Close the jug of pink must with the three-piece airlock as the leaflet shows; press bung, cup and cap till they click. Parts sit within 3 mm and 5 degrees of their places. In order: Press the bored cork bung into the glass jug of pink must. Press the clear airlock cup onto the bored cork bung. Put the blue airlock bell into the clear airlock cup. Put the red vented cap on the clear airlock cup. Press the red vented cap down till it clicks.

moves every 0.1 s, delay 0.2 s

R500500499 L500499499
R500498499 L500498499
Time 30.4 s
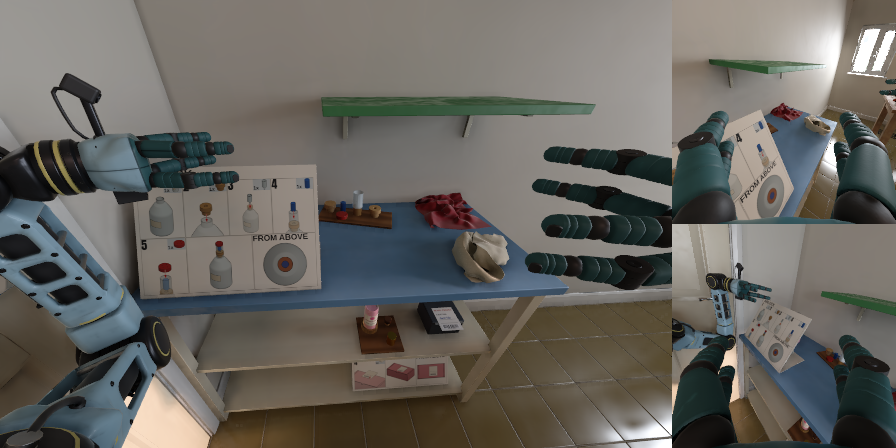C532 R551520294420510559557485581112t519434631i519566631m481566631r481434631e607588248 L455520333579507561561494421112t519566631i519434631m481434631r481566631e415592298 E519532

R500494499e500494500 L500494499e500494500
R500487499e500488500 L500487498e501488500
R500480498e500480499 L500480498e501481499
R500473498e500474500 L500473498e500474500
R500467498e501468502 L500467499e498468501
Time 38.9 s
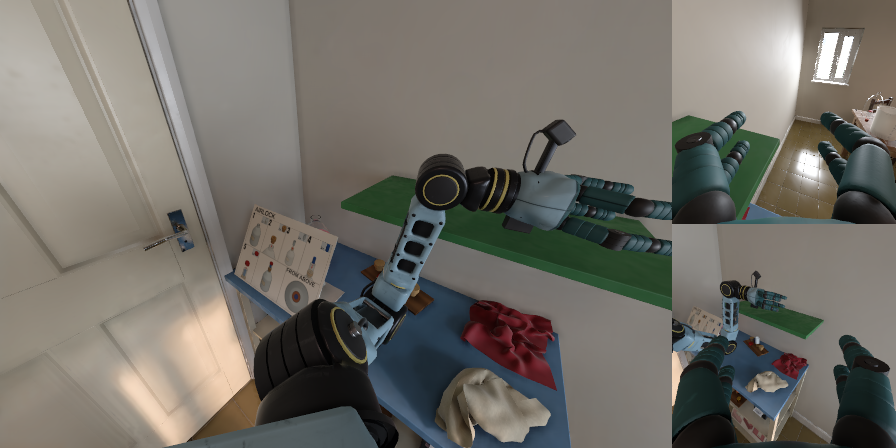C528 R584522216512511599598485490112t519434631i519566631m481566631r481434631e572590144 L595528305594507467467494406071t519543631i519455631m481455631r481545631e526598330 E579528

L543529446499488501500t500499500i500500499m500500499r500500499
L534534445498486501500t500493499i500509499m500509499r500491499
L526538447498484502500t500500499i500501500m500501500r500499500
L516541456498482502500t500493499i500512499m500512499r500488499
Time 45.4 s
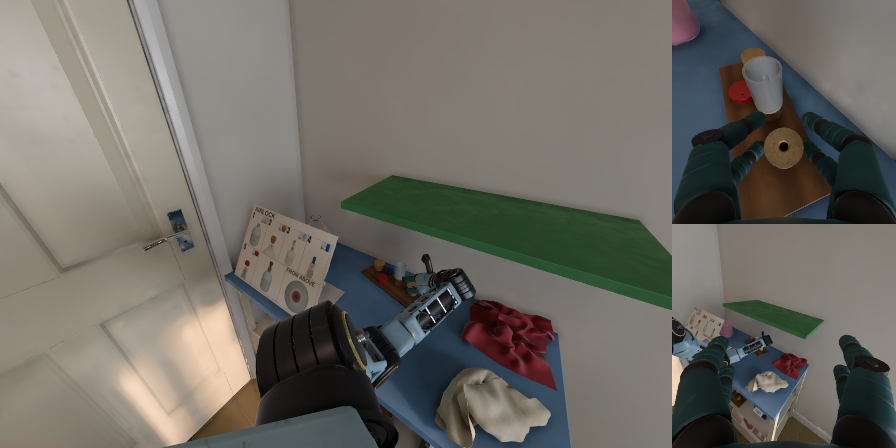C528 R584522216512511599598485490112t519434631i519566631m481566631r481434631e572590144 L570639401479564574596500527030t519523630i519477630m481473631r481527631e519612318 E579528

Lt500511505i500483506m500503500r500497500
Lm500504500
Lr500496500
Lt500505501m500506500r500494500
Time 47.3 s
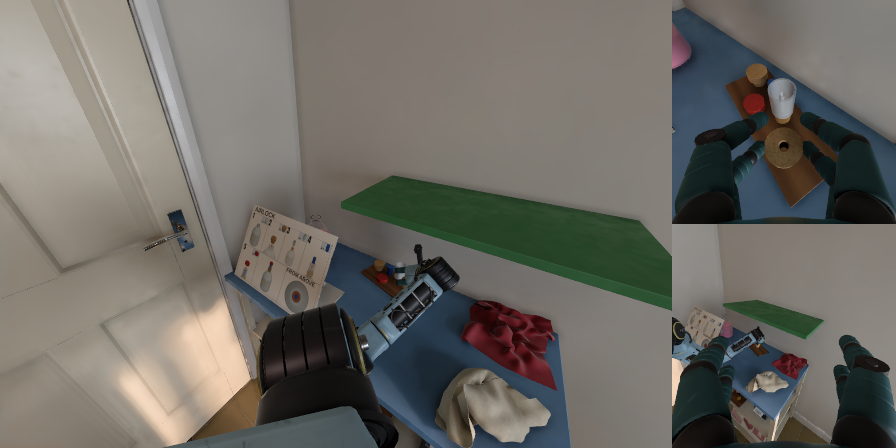C528 R584522216511510599598485490112t519434631i519566631m481566631r481434631e572590144 L560626396501568573600500498031t519524631i519476631m481473632r481527632e499618316 E579528

L466481484496525499500r500484496e455501492
L465480484496526499500m500517495
L463480483497526499500r500483495
L462479482497526499500m500518495r500482495
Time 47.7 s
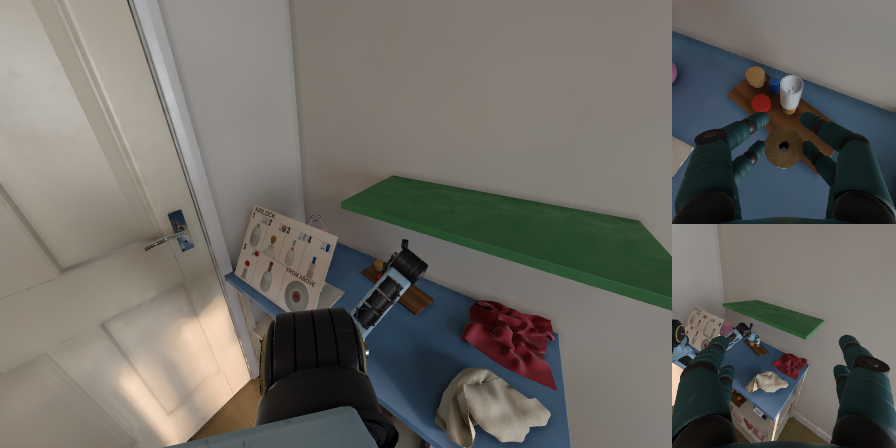C528 R585522216511510599598485490112t519434631i519566631m481566631r481434631e572590144 L550620391522571567596498470031t519524631i519476631m481473632r481527632e484619313 E579528

L459477480498525498500
L457475478499525497500m500519495r500481495e465494483
L452472475500525497500
L448468472501525496500m500520494r500480494
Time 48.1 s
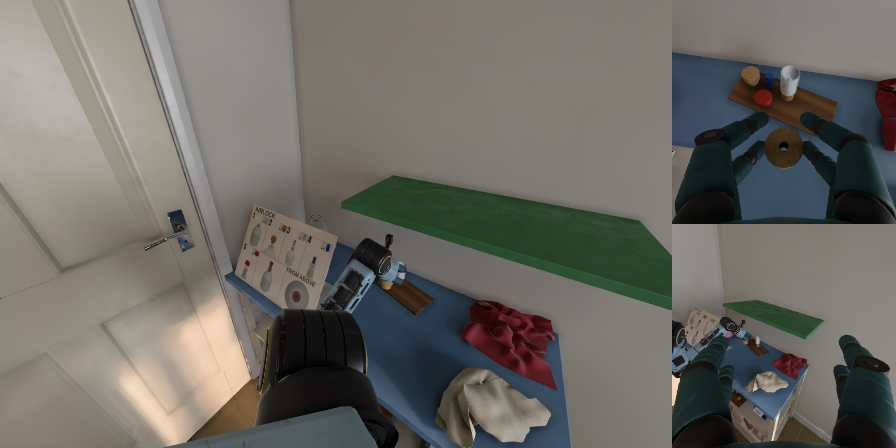C528 R585522216511510599598485490112t519434631i519566631m481566631r481434631e572590144 L539613385541573555583496444032t519524631i519476631m481473631r481527632e472618308 E579528

L444463473502522496500
L442460477502518496500m500521494r500479494
L443458486504511497500
L444456497505504497500m500522493r500478493e474483505
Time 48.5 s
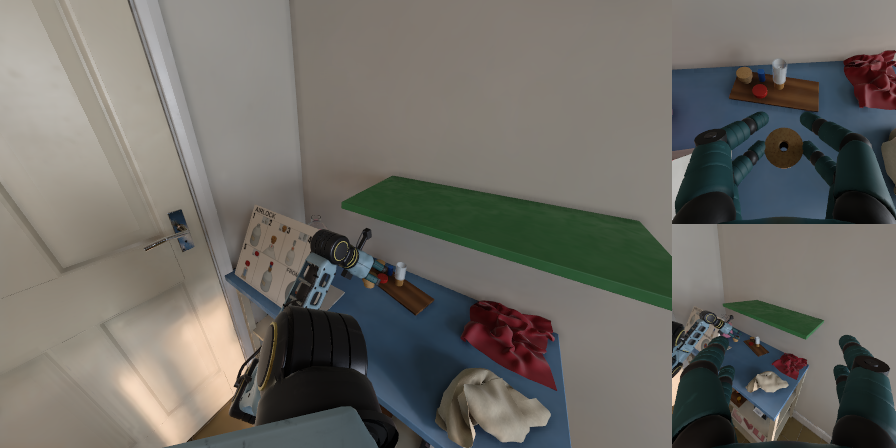C528 R585522216511510599598485490112t519434631i519566631m481566631r481434631e572590144 L523603376557570544565494425032t519524631i519476631m481473631r481527632e464616302 E579528

L445455509506497498500e472479510
L447455521506491499500m500523493r500477493
L449456531506486499500
L452459539505482499500m500524493r500476492
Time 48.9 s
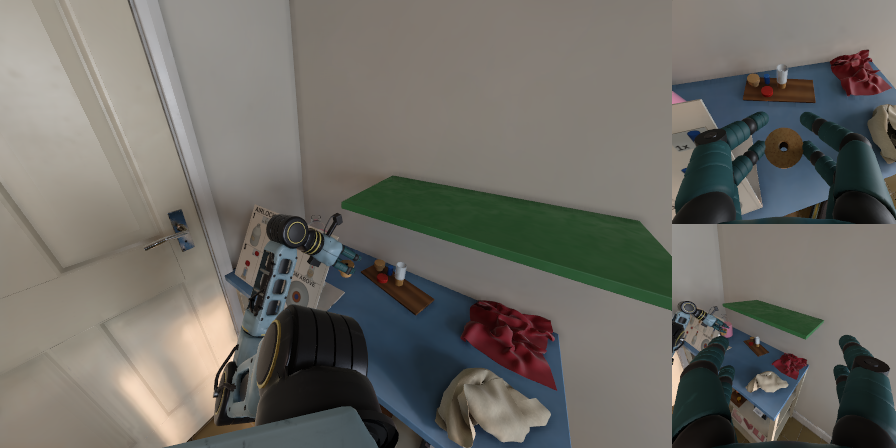C528 R585522216511510599598485490112t519434631i519566631m481566631r481434631e572590144 L505589375561565545562496421032t519524631i519476631m481473631r481527632e456610305 E579528

L456463547505478499500
L461468553503476499500m500525492r500475492
L467473559503474499500
L475478562502473500500r500474491
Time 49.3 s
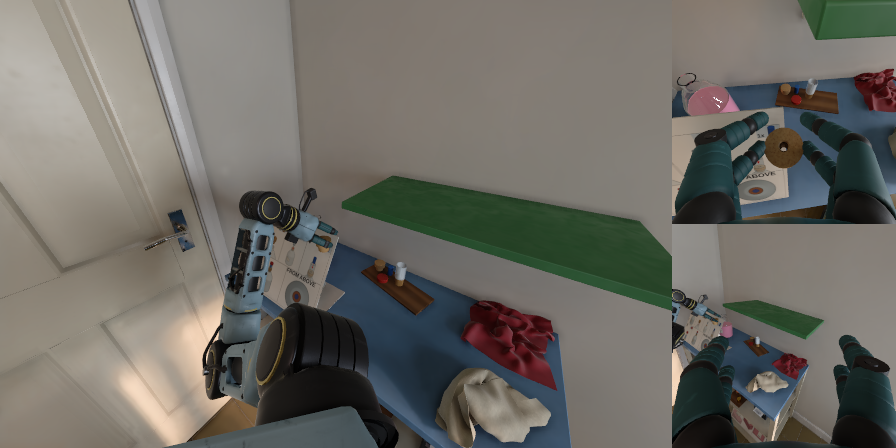C528 R585522216511510599598485490112t519434631i519566631m481566631r481434631e572590144 L490576388552562559575500434032t519524631i519476631m481474632r481527632e452603314 E579528

L483485565501472500500m500526491
L490492566500472501500r500473491
L494502564500473501500m500527490
L495513561500473501500r500472490
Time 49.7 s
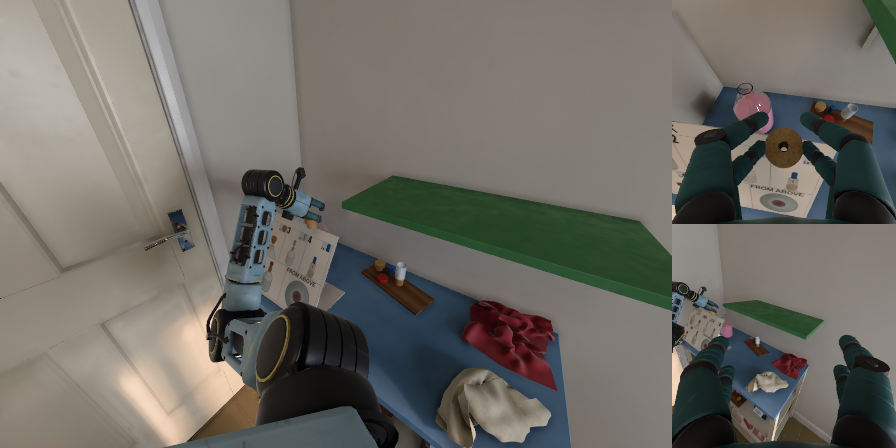C528 R585522216512510599598485490112t519434631i519566631m481566631r481434631e572590144 L482569409533562571591499458032t519524631i519476631m481474632r481527632e453594325 E579528

L494524557500474501500m500528490
L493533553499476500500
L493535547499480500500r500471489
L494530540500486500500m500529489
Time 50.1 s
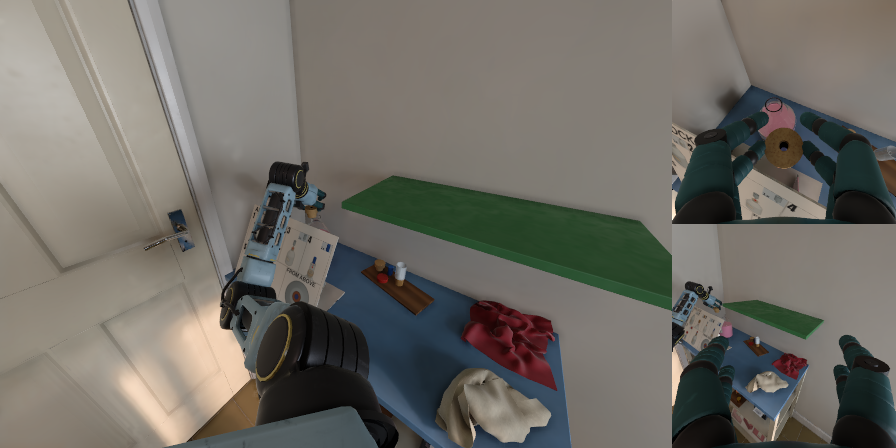C528 R585522216512511599598485490112t519434631i519566631m481566631r481434631e572590144 L480574429511564576599500485032t519524631i519476631m481474632r481527632e457589333 E579528

L495521528r500470489
L497511515501496500500
L498504505501498500500m500530488r500470488
Lr500469488
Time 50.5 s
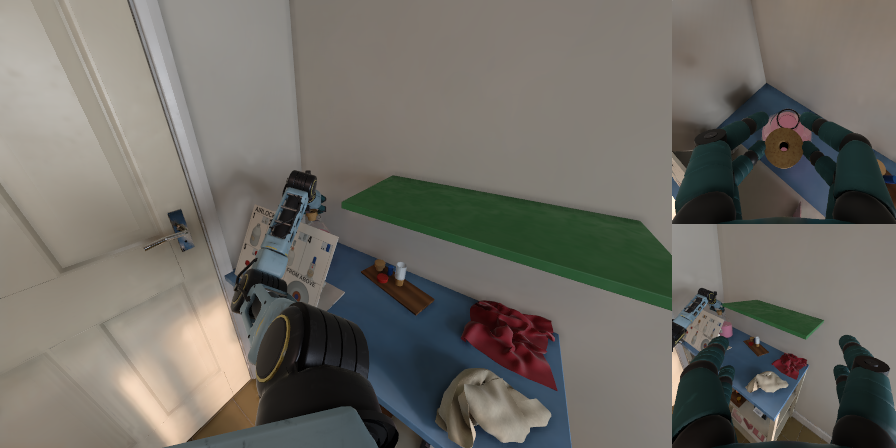C528 R585522216512511599598485490112t519434631i519566631m481566631r481434631e572590143 L478584442500565576600500500032t519524631i519476631m481474632r481526632e461587336 E579528

Lm500531488
Lr500468487
L499499501m500532487
L500499507
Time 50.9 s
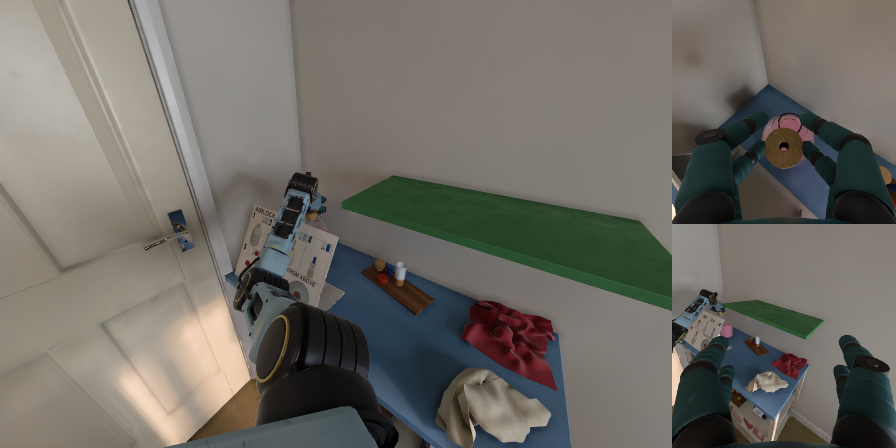C528 R585522216512511599598485490112t519434631i519566631m481566631r481434631e572590144 L478584443499564577600500501032t519524631i519476631m481474632r481526632e461587336 E579528

L502499515r500467486
L504499522m500533486e509484513
L505500525e511481515
L505502522r500466486
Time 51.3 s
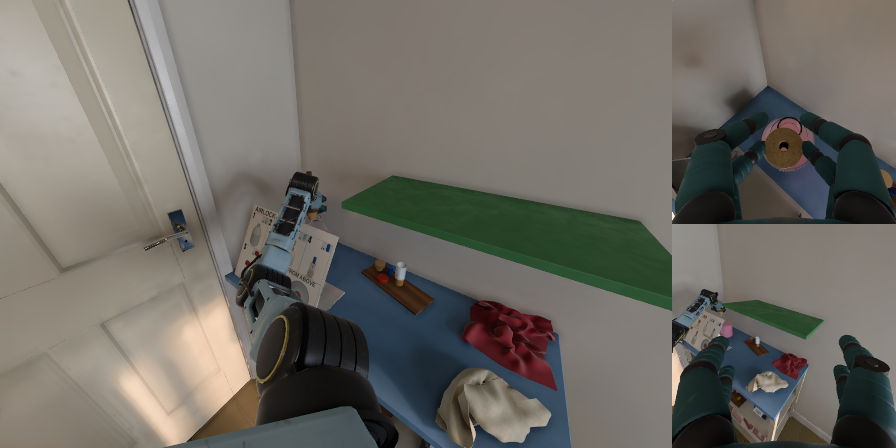C528 R585522216512511599598485490112t519434631i519566631m481566631r481434631e572590144 L478584447499564577600500501032t519524631i519476631m481474632r481526631e463584339 E579528

L503503517m500534485r500466485
L502503511
L501502507m500535485r500465485
L500504503
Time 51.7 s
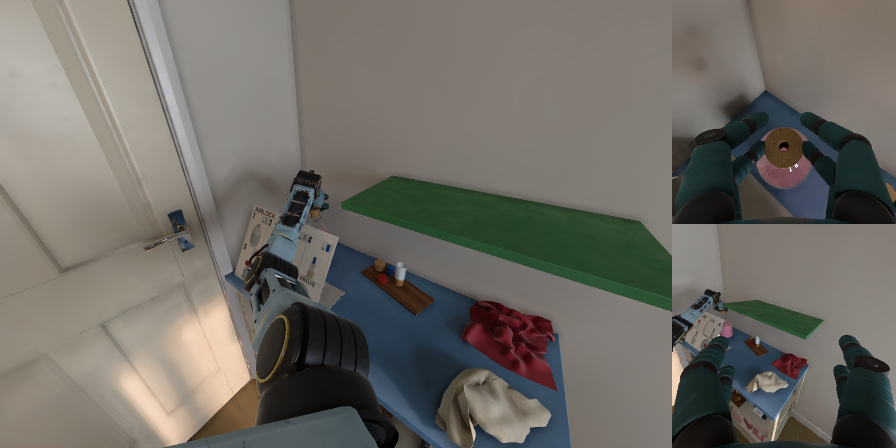C528 R585522216512511599598485490112t519434631i519566631m481566631r481434631e572590143 L480586453499564577600500501032t519524631i519476631m481474632r481526631e466580342 E579528

L499506500m500535484r500464484
L499508499m500536484
L499507499
L499505499
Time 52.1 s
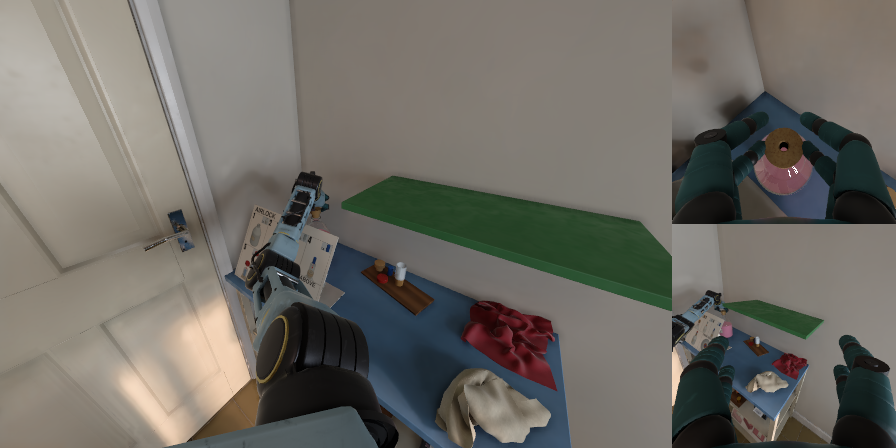C528 R585522216512511599598485490112t519434631i519566631m481566631r481434631e572590143 L480588454499564577600500501032t519524631i519476631m481474632r481526631e466580342 E579528

Lm500537483r500463483
hold
hold
Lm500538482r500462482
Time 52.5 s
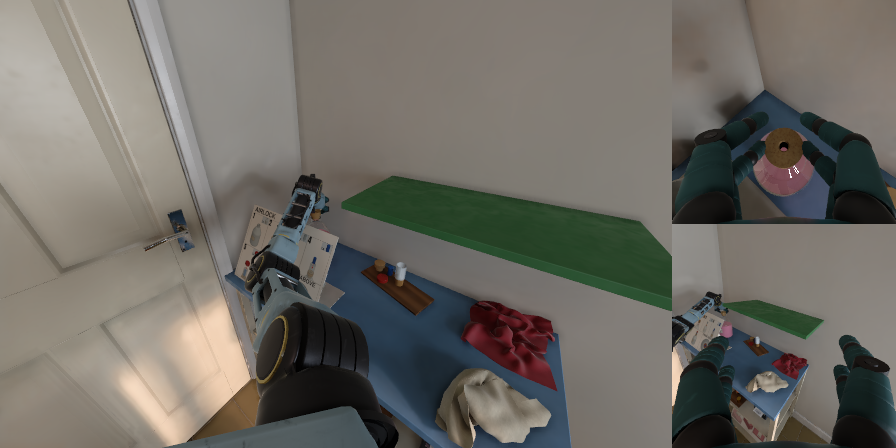C528 R585522216512511599598485490112t519434631i519566631m481566631r481434631e572590143 L480589454499564577600500501032t519524631i519476631m481474632r481526631e466581342 E579528

hold
L499498498
hold
Lr500461481
Lm500539481
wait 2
L499504498
L499509499
L498514500
L497516502
